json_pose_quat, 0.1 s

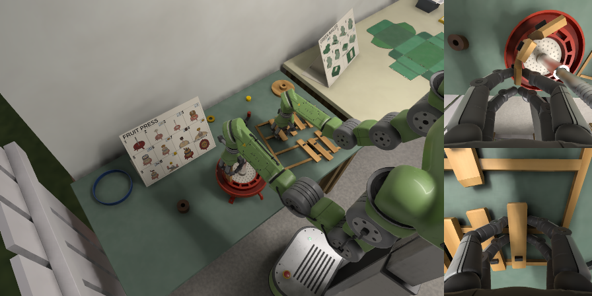R 556 -289 -18, 0 0 -100, 43 90 0, 28, tips 18 -22 147, 18 22 147, -18 22 147, -18 -22 147. L 559 123 160, 1 1 -100, -25 -97 -1, 10, tips 19 13 146, 18 -14 147, -18 -7 146, -18 7 146. Base. Camera 201 627 1220, 36 -43 -83, -77 -63 0
{"right": {"position": [0.556, -0.289, -0.018], "rotation": [0.001, -0.221, -0.975, 0.000], "gripper": 0.028, "thumb": [0.018, -0.022, 0.147], "index": [0.018, 0.022, 0.147], "middle": [-0.018, 0.022, 0.147], "ring": [-0.018, -0.022, 0.147]}, "left": {"position": [0.559, 0.123, 0.160], "rotation": [0.007, -0.992, 0.127, -0.003], "gripper": 0.010, "thumb": [0.019, 0.013, 0.146], "index": [0.018, -0.014, 0.147], "middle": [-0.018, -0.007, 0.146], "ring": [-0.018, 0.007, 0.146]}, "base": [0.000, 0.000, 0.000]}

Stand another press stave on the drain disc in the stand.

{"right": {"gripper": 0.013, "thumb": [0.018, -0.016, 0.145], "index": [0.018, 0.013, 0.144], "middle": [-0.018, 0.014, 0.144], "ring": [-0.018, -0.013, 0.144]}, "left": {"position": [0.559, 0.124, 0.160], "rotation": [0.007, -0.992, 0.127, -0.004], "gripper": 0.016, "thumb": [0.019, 0.017, 0.146], "index": [0.018, -0.017, 0.147], "middle": [-0.018, -0.012, 0.146], "ring": [-0.018, 0.012, 0.146]}}
